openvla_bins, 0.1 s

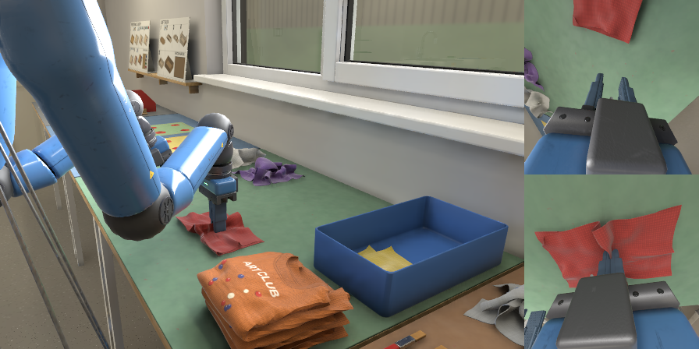R -101 118 958, 0 95 32, 53 27 -80, 3. L -243 32 1046, 29 83 47, -79 49 -37, 30. Base. Camera 1209, 0 -95 -32

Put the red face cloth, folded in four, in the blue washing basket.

128 126 128 128 128 127 0 128 128 128 128 128 128 82 128 128 128
